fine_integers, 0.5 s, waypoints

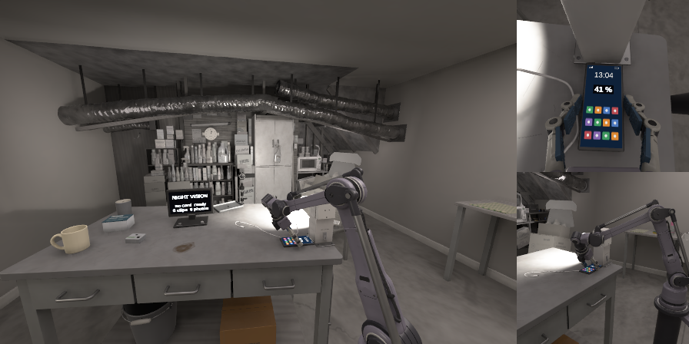R 342 -308 19, -40 -41 -82, -71 70 0, 71. Camera 54 404 465, 57 -80 -17, -82 -58 0
34185,-30801,1911,9837,-23658,3127,7128

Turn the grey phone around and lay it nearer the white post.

34155,-30830,1915,9805,-23649,3103,9188
